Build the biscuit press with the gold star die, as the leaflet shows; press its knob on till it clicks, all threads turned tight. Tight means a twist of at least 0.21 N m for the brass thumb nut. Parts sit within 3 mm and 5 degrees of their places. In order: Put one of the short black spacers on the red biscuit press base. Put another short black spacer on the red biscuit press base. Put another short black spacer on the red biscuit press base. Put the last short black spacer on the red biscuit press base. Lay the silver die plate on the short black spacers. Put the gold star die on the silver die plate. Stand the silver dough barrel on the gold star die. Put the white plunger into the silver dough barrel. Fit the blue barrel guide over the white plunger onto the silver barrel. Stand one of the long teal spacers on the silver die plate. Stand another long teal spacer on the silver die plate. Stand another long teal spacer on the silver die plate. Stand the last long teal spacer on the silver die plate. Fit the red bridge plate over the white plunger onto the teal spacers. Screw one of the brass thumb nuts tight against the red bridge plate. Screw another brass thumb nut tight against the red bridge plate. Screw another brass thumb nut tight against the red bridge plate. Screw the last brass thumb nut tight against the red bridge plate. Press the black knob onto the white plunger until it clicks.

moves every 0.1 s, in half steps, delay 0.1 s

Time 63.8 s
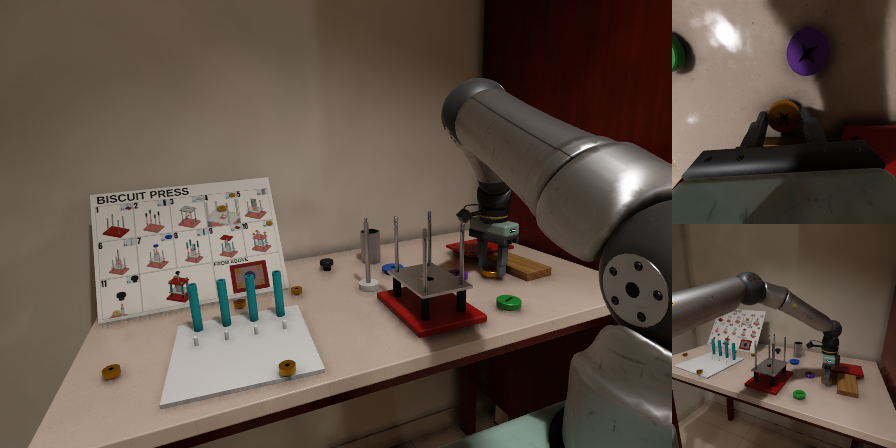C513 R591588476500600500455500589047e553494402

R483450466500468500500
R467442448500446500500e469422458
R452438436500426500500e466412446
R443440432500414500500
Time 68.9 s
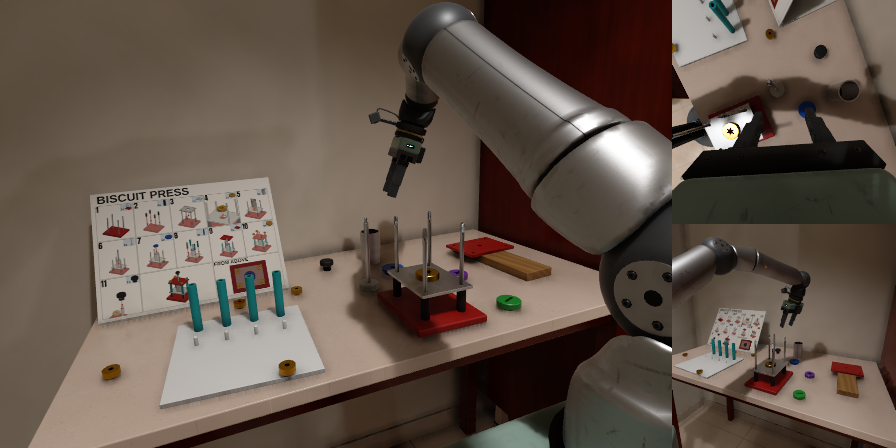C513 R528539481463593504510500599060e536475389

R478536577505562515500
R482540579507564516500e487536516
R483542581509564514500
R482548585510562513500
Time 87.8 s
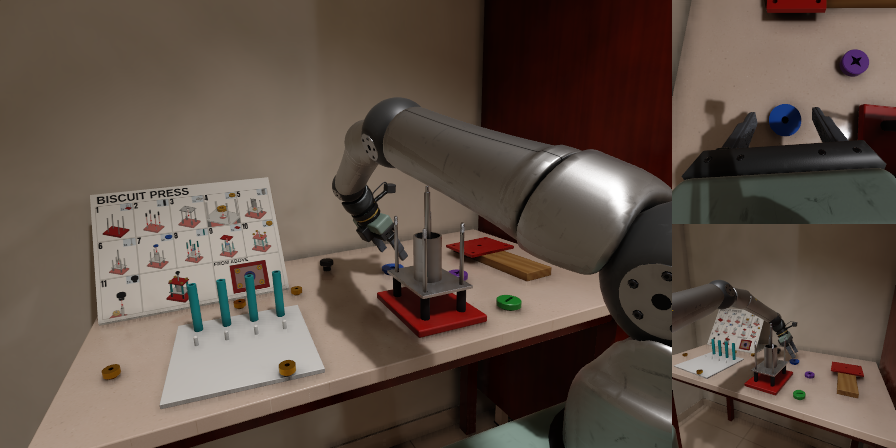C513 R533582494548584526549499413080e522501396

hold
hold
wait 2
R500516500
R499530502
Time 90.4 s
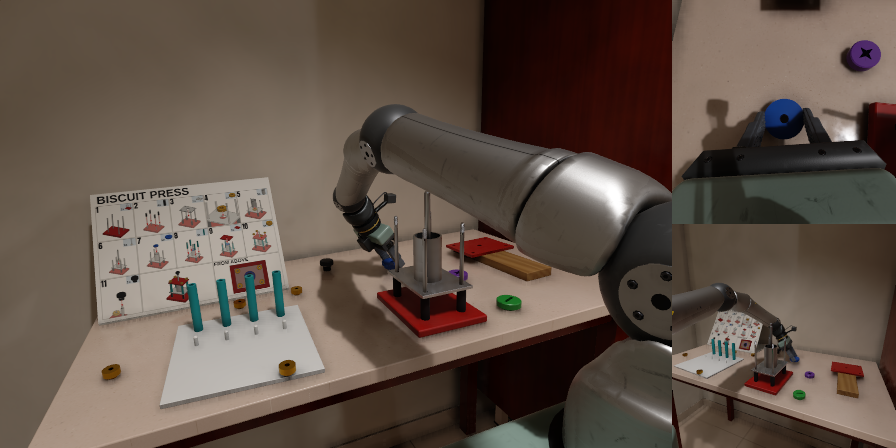C513 R533583493548584527549500413053e521498394

R507406466500512500500
R508406462498514499500
R508408458498516499500
R509408454500518500500
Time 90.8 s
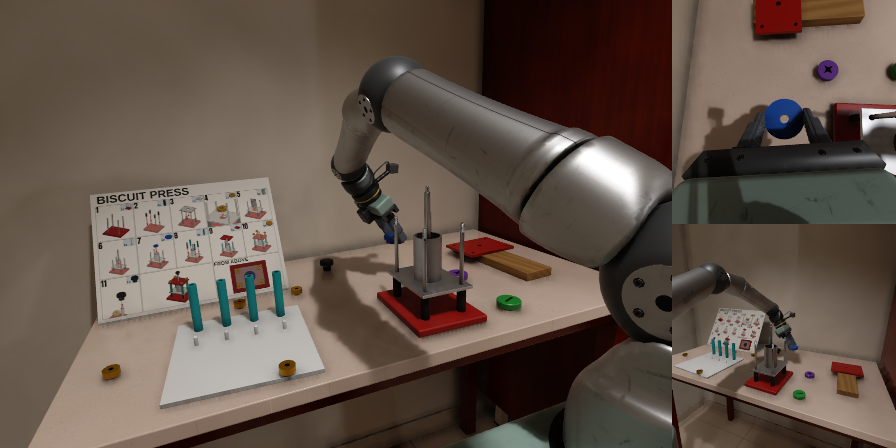C513 R535565487550584523542500409053e521486389

R509412450500518500500
R509416445498518499500
R511418440498518499500e499442452
R513420434500518500500e501442449
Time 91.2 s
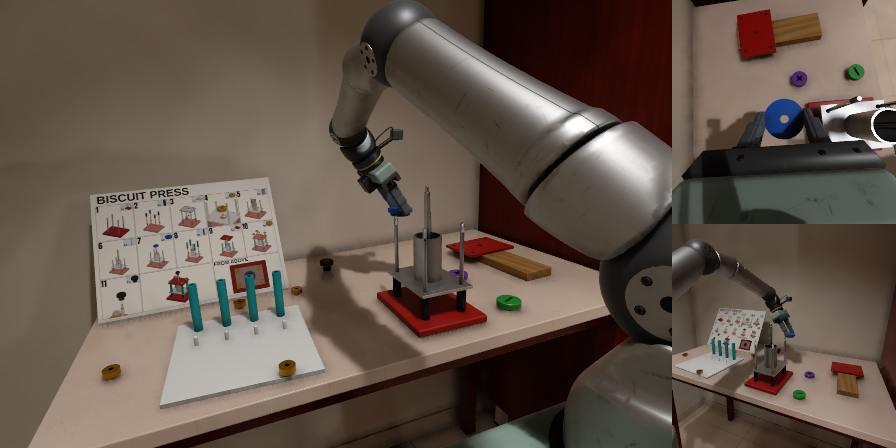C513 R537543474553584515527500404053e522469377

R513426430500516500500e507442445
R514432426498516499500e509444443
R514438420498516499500
R514448415500516500500
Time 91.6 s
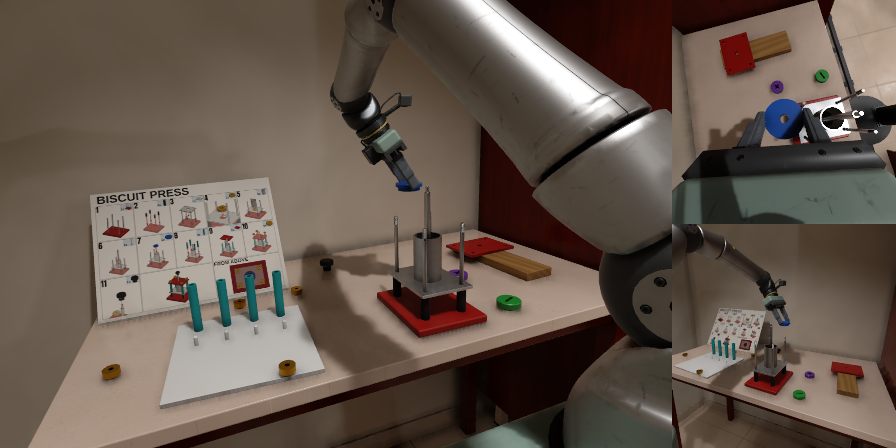C513 R540529460554584509517500401053e523459368

R515460413500512500500
R514472420498510499500
R510486442
R506502468498504499500
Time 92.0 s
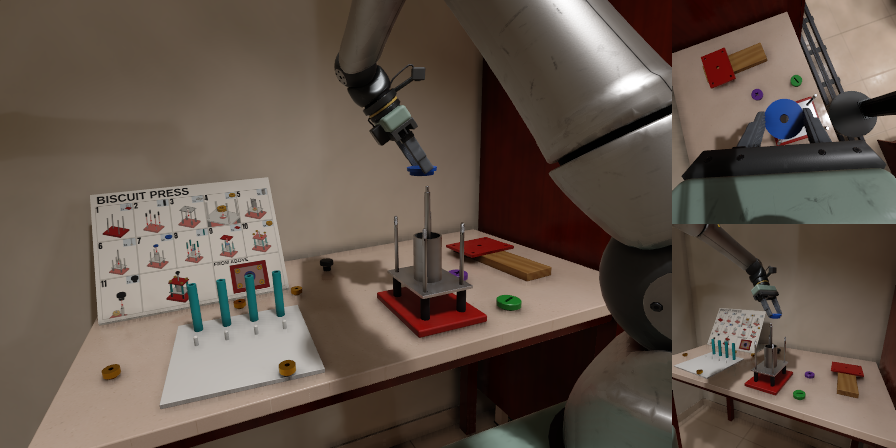C513 R543519440554584504507500400053e529446351

R503518486
R500526496
R498520499
hold
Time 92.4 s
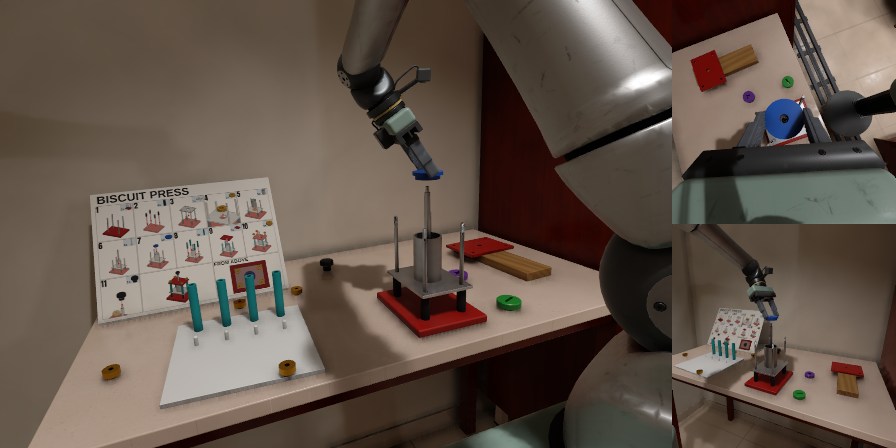C513 R544522437555584503506500400053e529445351

hold
hold
hold
R500518500
R500532500
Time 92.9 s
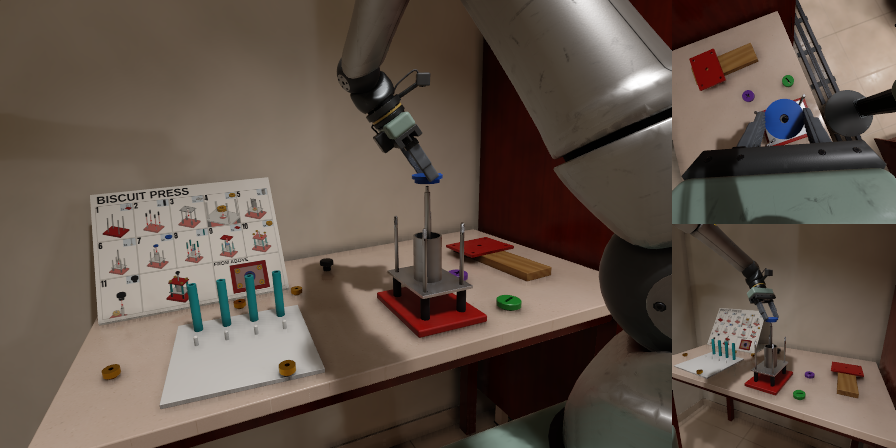C513 R544523437554584503506500400053e528446351

R500532500
R500520500
R500508500502500501500
R500502500
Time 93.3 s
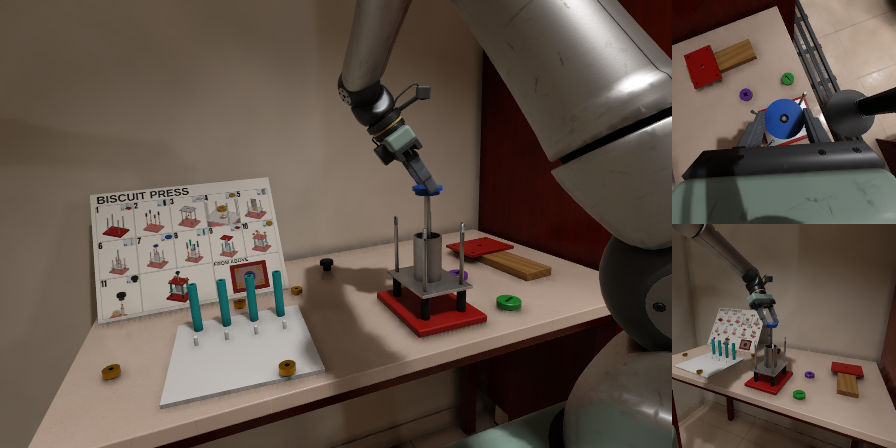C513 R544529437555584503506500400053e527447353

hold
hold
R500516500
R500534500
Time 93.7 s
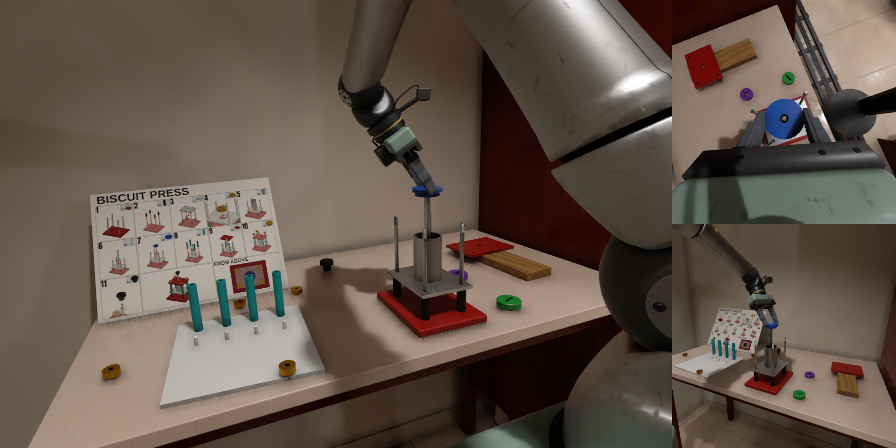C513 R544529437554584503506500400053e527447352

R500542500
R500540500
R500546500e480516512
R500550500
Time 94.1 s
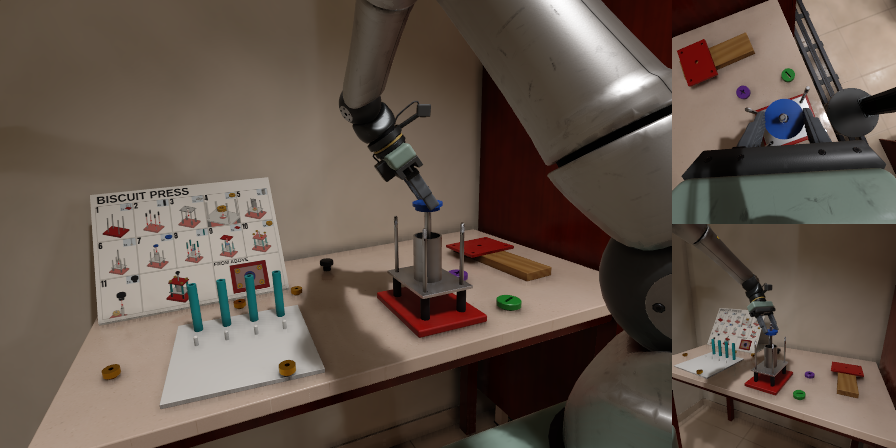C513 R544539437554584503506500400053e524450355

R498550499
R500544500
R500532500
R500520500
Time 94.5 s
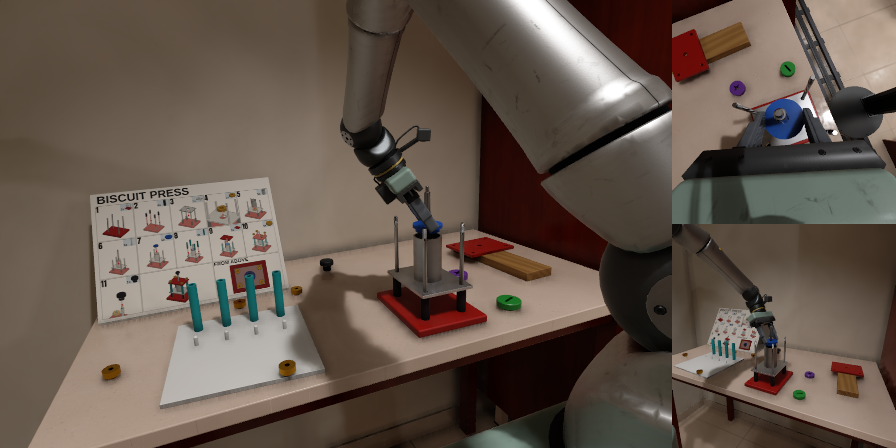C513 R544548437554584503506500400053e521453358

R500510500
hold
hold
R500500500500500500512
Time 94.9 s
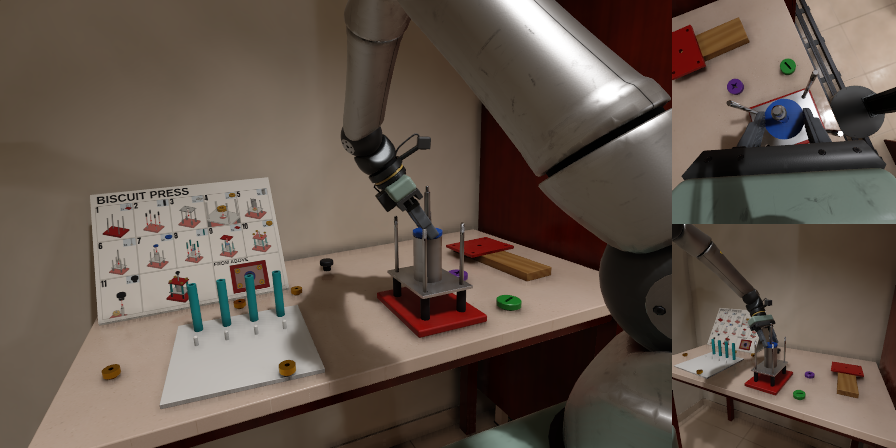C513 R544551437554584503506500400053e521454359

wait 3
R500500500
hold
hold
R486478499
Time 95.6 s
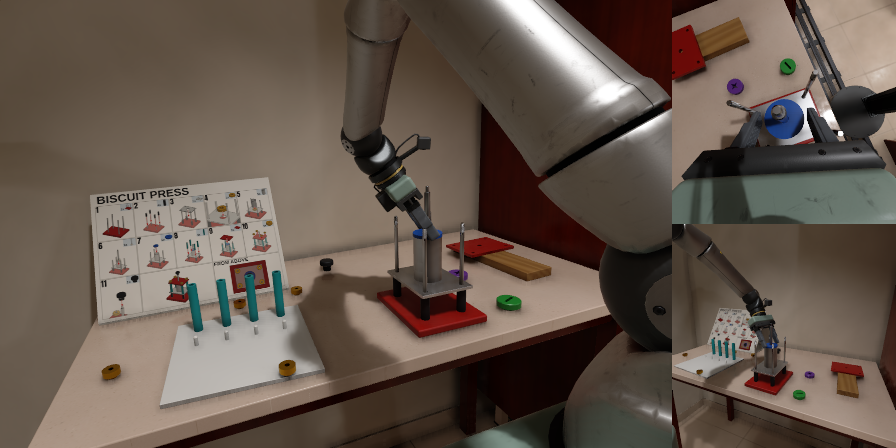C513 R544551437554584503506500400065e521454359

R468454498
R448444497500504504500
R432450497498510510500
R413466498499516514500
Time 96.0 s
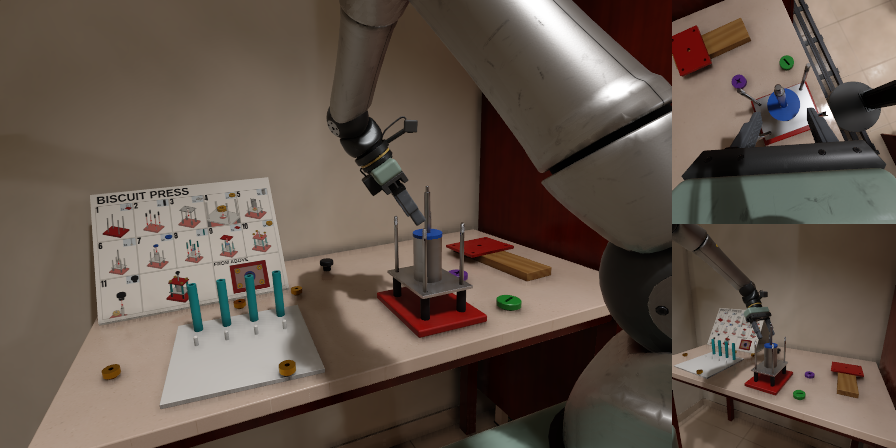C513 R533540436551586501502500400065e521452356

R396486498501520520500
R387504498501524524500
R389516499502526527500
R390526502504528527500e473526513
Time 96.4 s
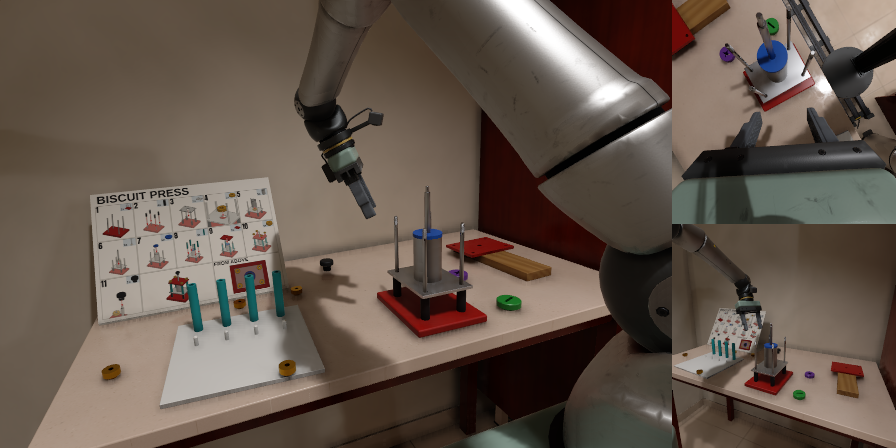C513 R512539436538592495487500401065e519454358

R390530502506530528500
R388536501509528527500
R393540503509528527500
R396546502509526525500
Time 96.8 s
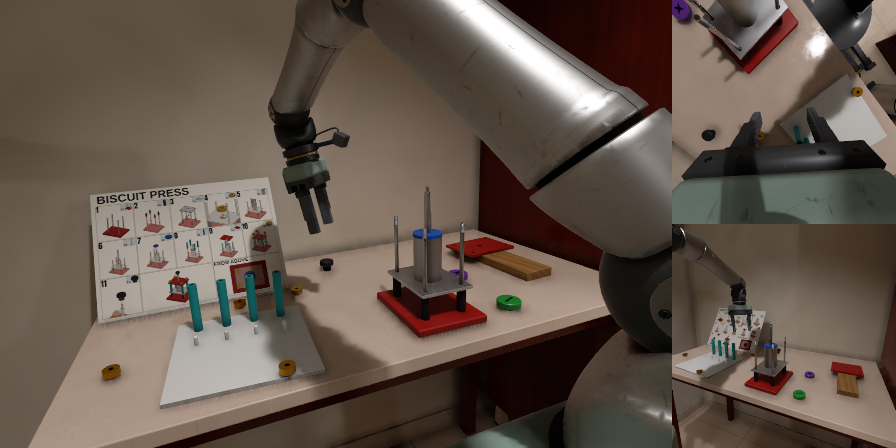C513 R487546436517598494466500406065e513460361

R403550505509522521500
R417554504509518516500
R438556504508514514500
R467550502
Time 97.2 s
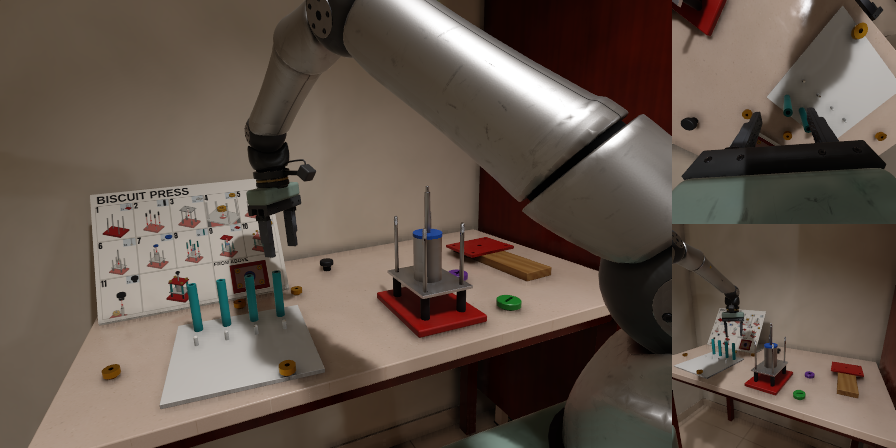C513 R468558437503600498451500413065e507466363

R489542500501502503500
R499524502
R502508501
R502500501502500501500
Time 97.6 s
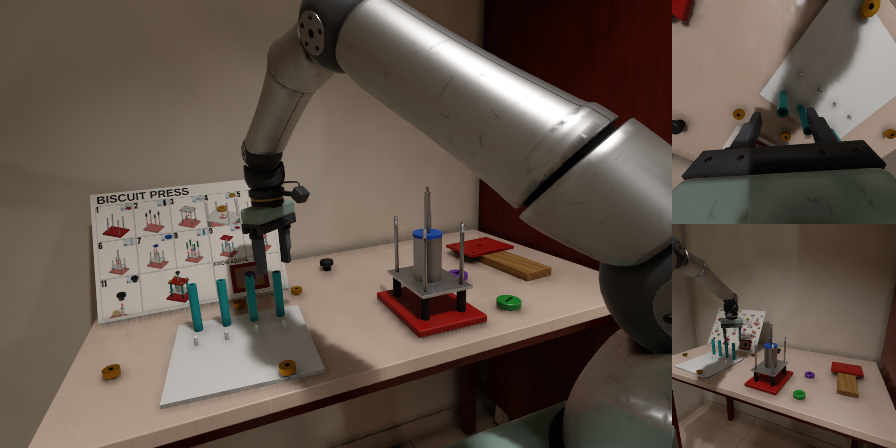C513 R465565437500600499449500414065e504470364

hold
hold
hold
R500518500500500500475
R502538501e487518506
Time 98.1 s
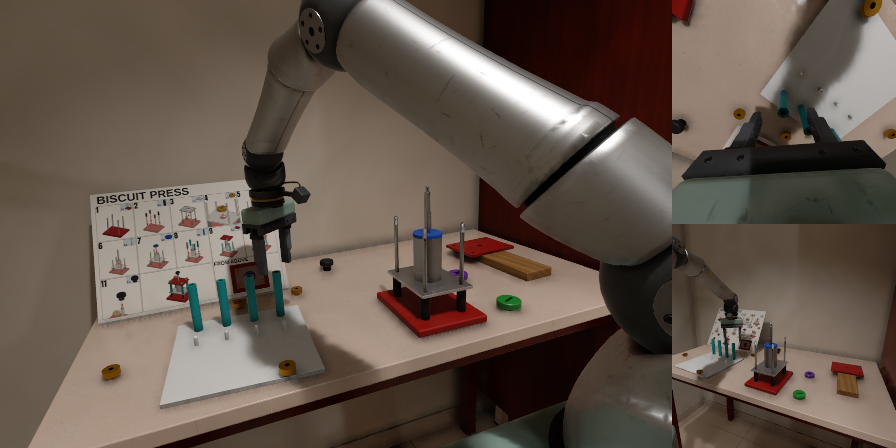C513 R465565437500600500449500414065e505470364

R501544503
R501534503
R502520501
hold
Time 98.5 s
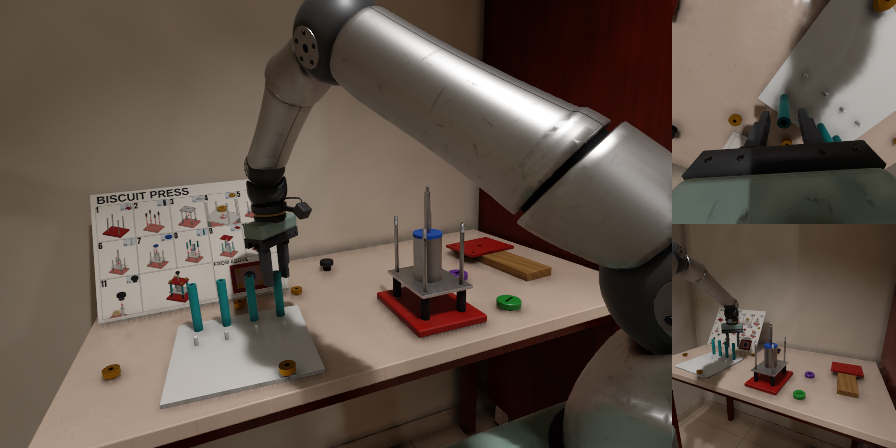C513 R465573437500600500449500414040e502474366

hold
hold
R500500500500500500460
hold
hold
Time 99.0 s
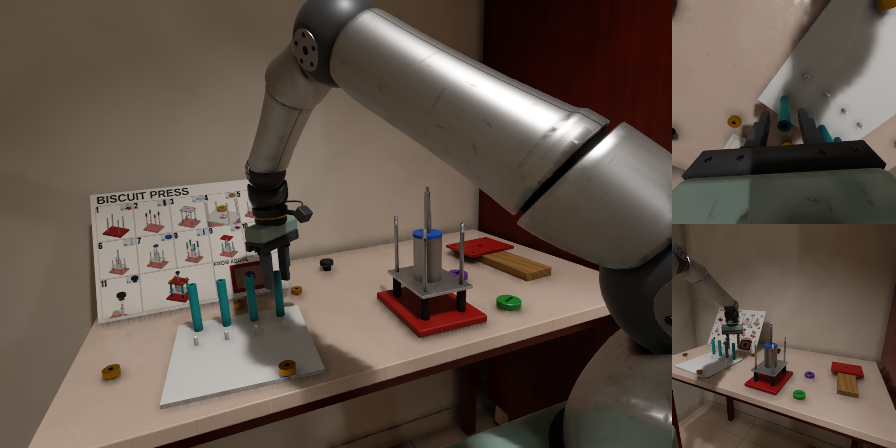C513 R465574437500600500449500414028e502474366

hold
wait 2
R500476500
R502454501
R512452503500504500500
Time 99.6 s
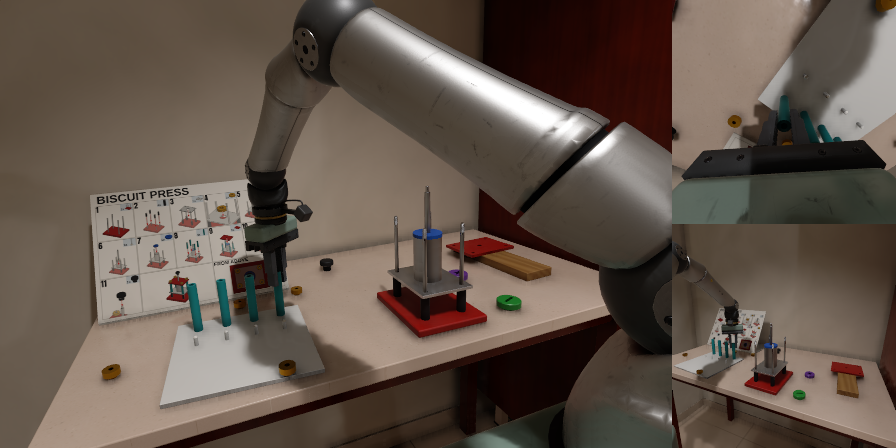C513 R465570437500600500449500414017e504471365

R528460505500508500500
R550452509500512500500
R571440511498520499500
R581434513498526499500
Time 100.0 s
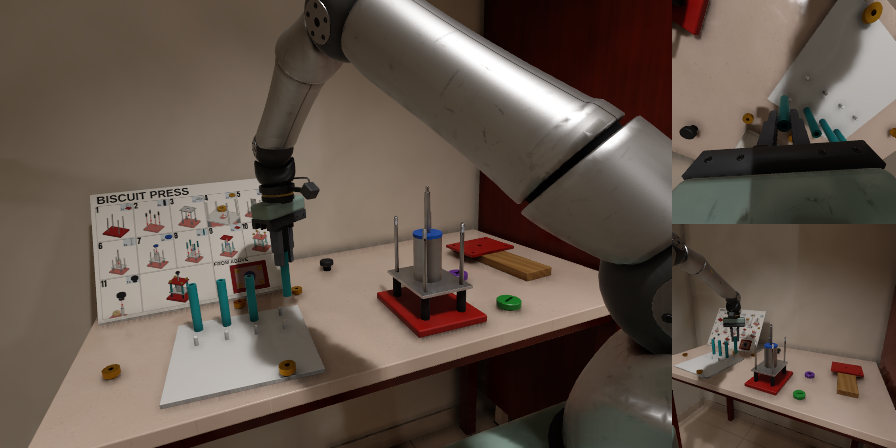C513 R472562438500600500445500417017e507467363

R583436513500528500500
R585438514500532500500
R585438514500534500500e531470486
R585438514500534500500
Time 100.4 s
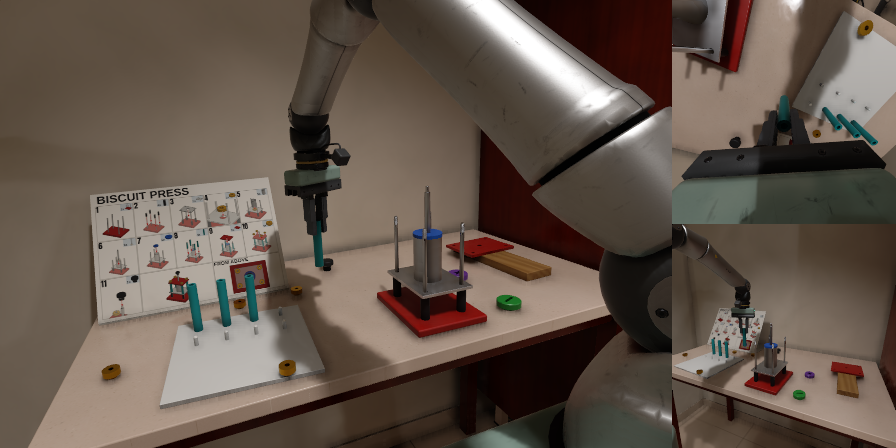C513 R492546442500600500426500433017e518456360

R583438513498534499500
R587438515498532499500
R587440515501530498500
R585442514501526498500
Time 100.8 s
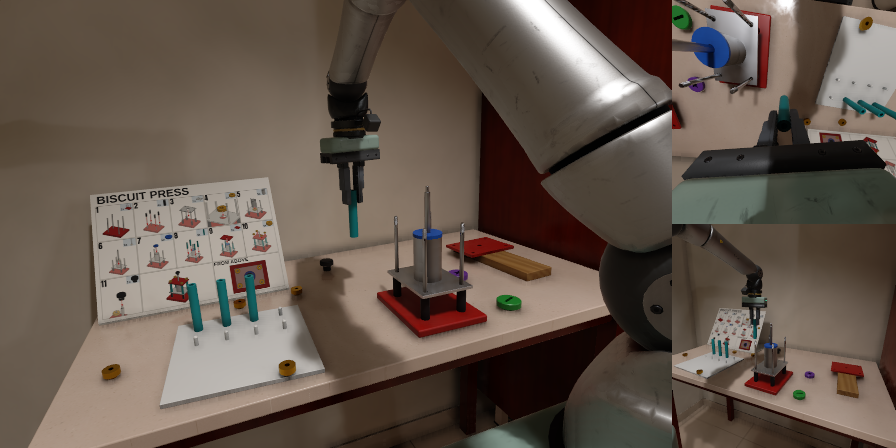C513 R511532445500600500411500454017e526450358

R580448514500522500500
R562462512500516500500
R543480506500510500500
R520506504
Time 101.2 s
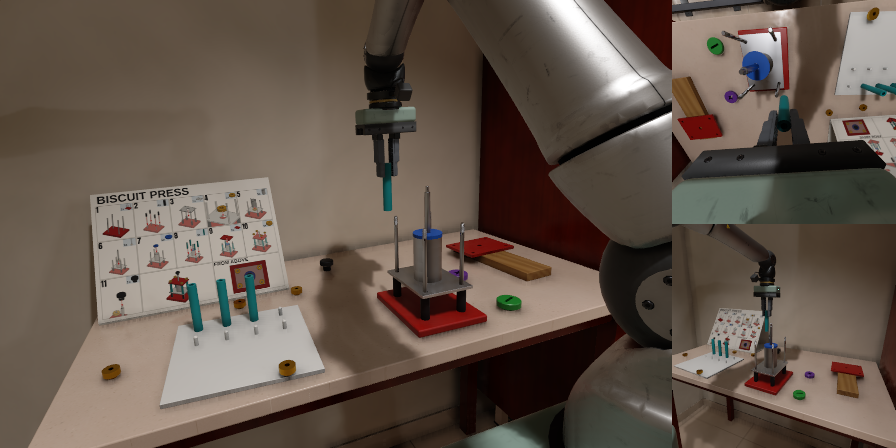C513 R527522448500600500405500468017e532448358

R506524500
R500520500
hold
hold
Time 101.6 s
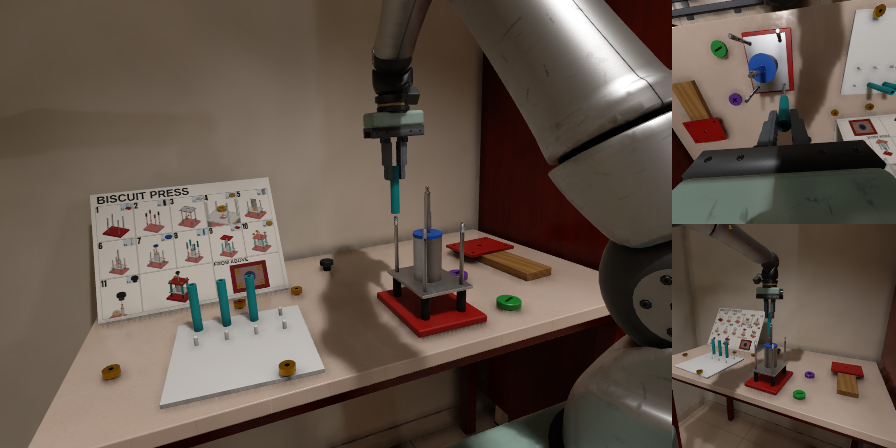C513 R528525448500600500405500469017e532449359

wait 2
R500506500
R501514498
R501516498
R500512500
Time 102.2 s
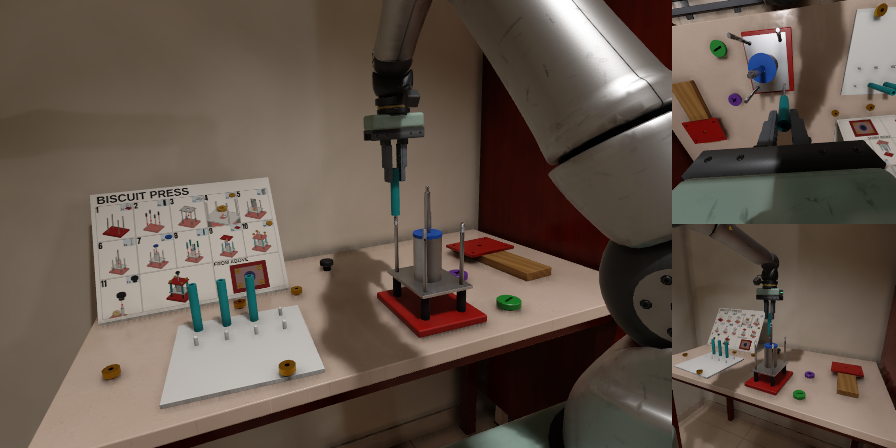C513 R529527448500600500405500469017e532449359

hold
hold
hold
R499508504496500499500
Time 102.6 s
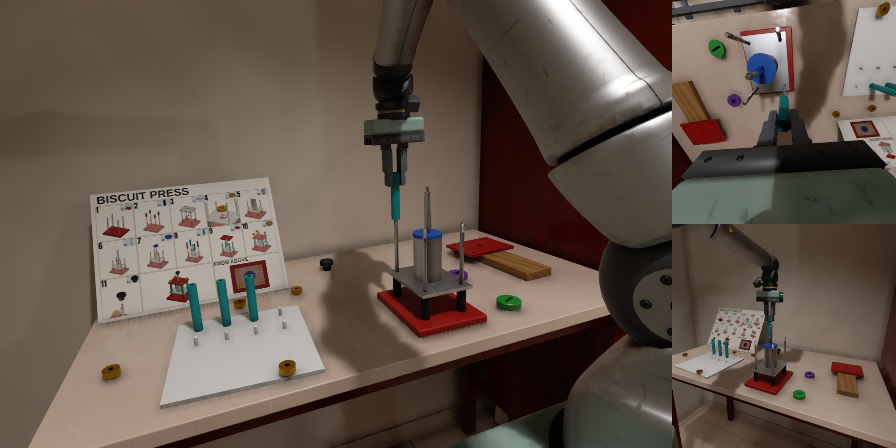C513 R529528448500600500405500469017e531449359

R500514506493500497500e485520522
R500520506493500497500
R499518502
R500512500
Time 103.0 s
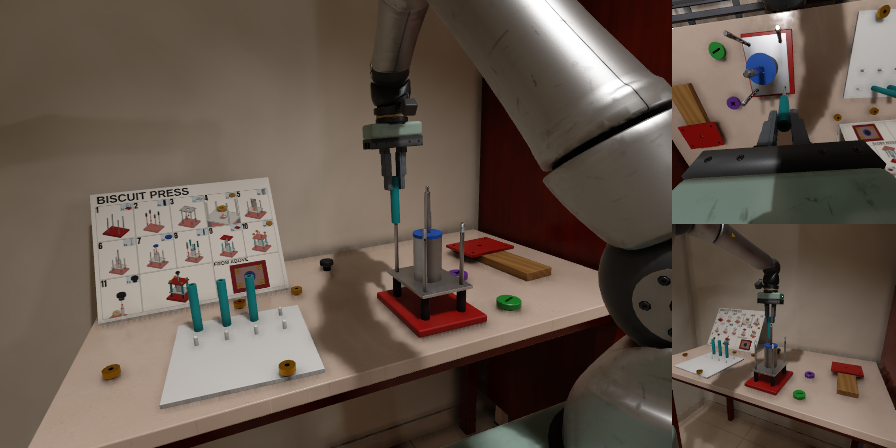C513 R528531449502600495405500469017e529452363

hold
hold
hold
R501508496506500502500
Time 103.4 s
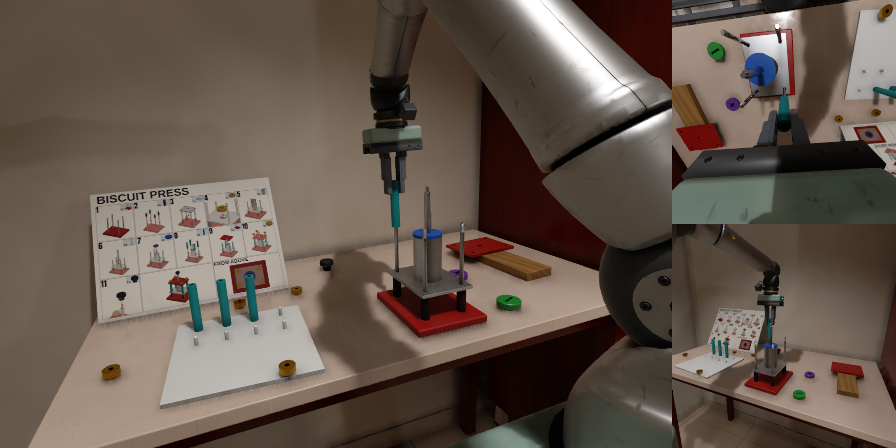C513 R528532449502600496405500469017e529453363

R502520494509500504500
R502538494
R501558498
R500572500
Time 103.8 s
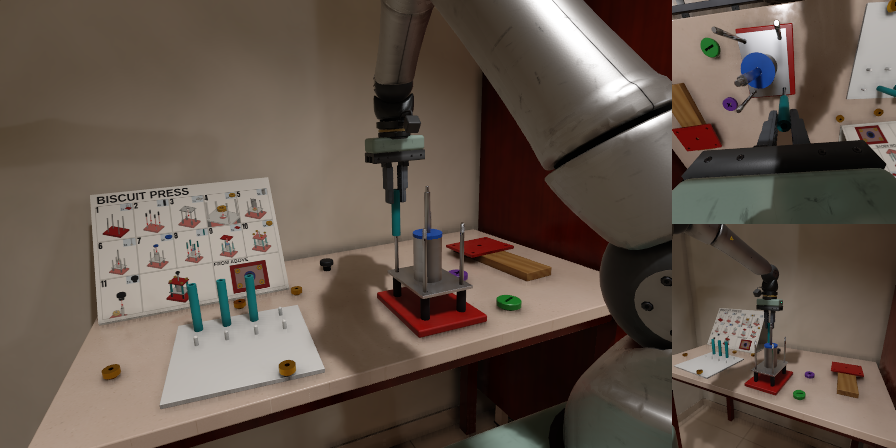C513 R529541448500600500405500469017e529452362

R500574500
R500564500
R500550500
R500534500
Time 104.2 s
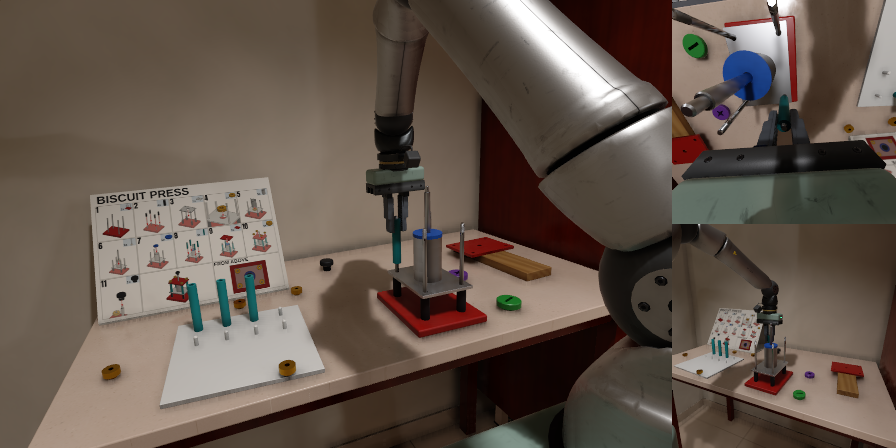C513 R529554448500600500405500469017e527455366

R500520500
R500508500
hold
hold
R500500500500500500513
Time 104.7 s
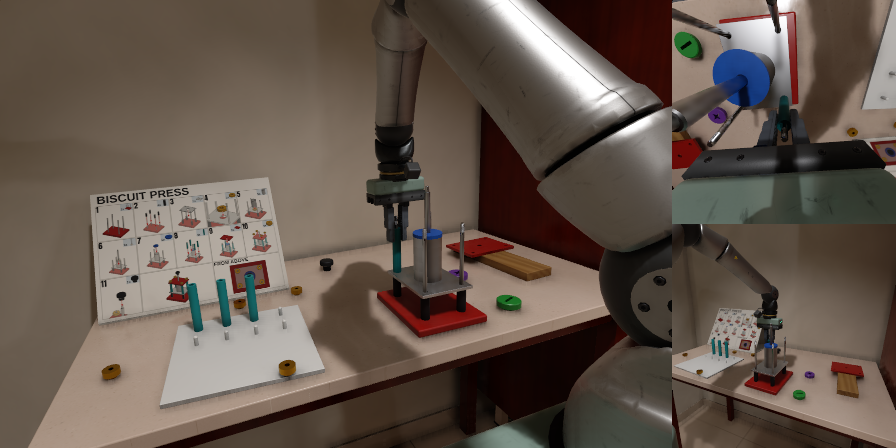C513 R529557448500600500405500469017e526457368

hold
hold
hold
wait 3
R500474500500500500510
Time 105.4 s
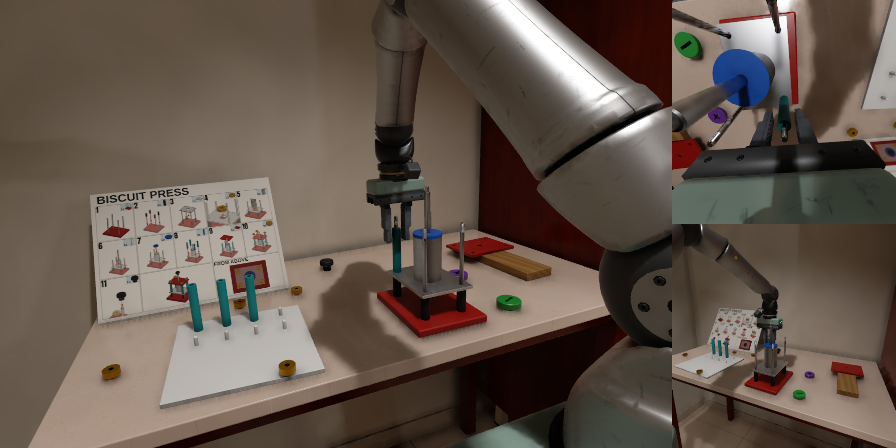C513 R529557448500600500405500469030e526457368

R498448499e501484481
R493428497
R482424497
R462434494
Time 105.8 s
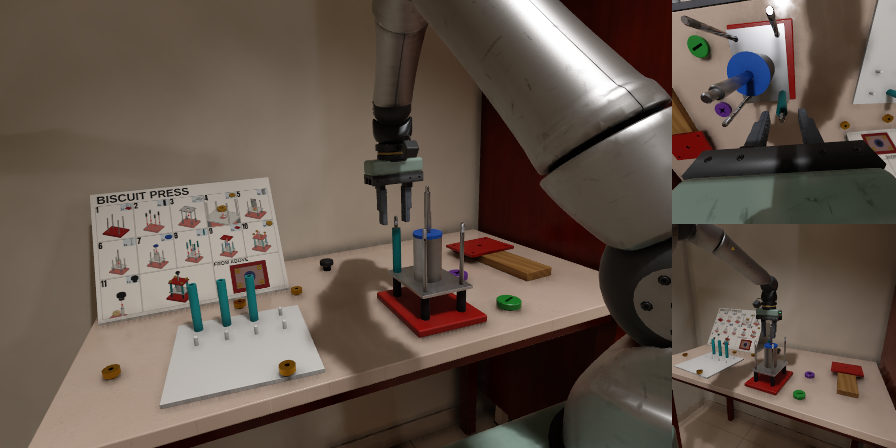C513 R527543447500600500405500469040e527453363

R440454489
R418478485500498500500
R406494482
R400510482
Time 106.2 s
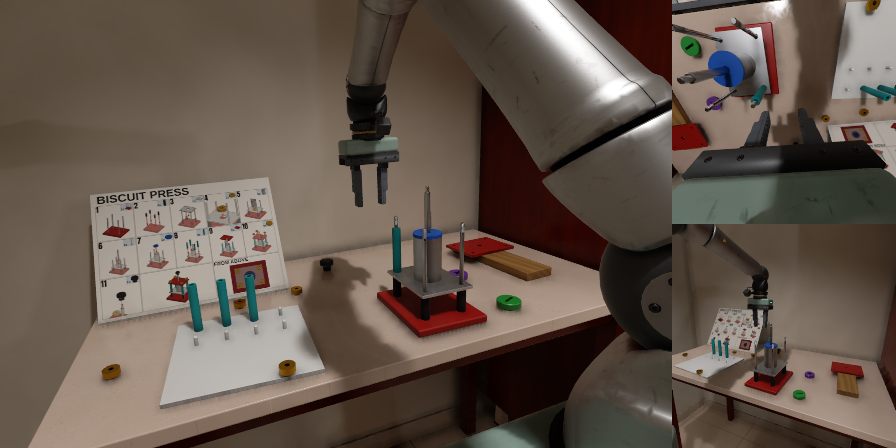C513 R513537445500600500405500468040e525452359

R400520482e454522492
R401526483
R404532482500498500500
R406536482
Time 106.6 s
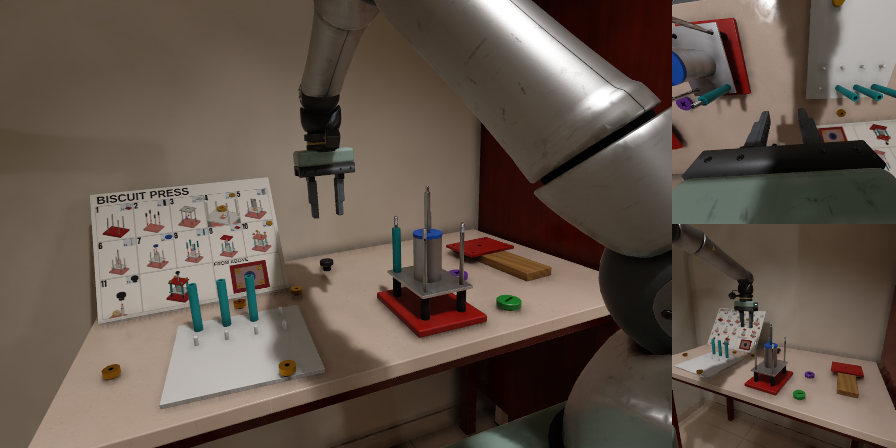C513 R491541441500600500405500468040e516456357

R406538482
R408542483
R410544484
R412546485
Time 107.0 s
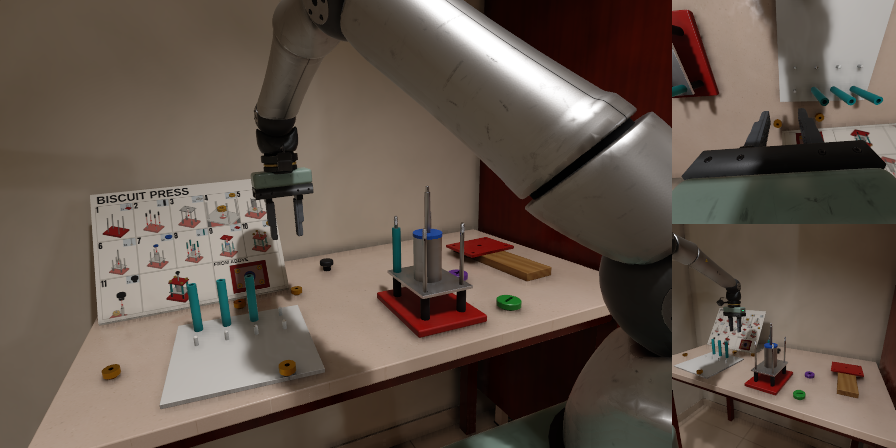C513 R470550437501600500406500467040e506463358

R414546483
R432540488e463542501
R454534492e472534500
R476534495499498502500
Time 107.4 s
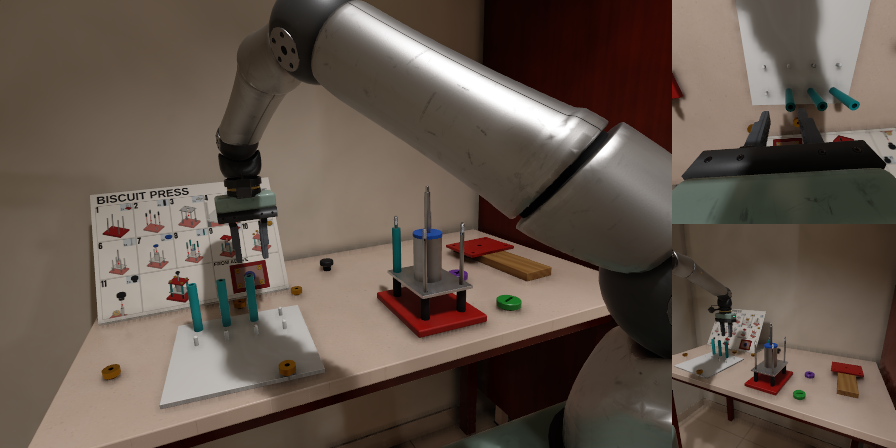C513 R454560434501600500406500467040e497473359

R492532499
R500520500
hold
hold
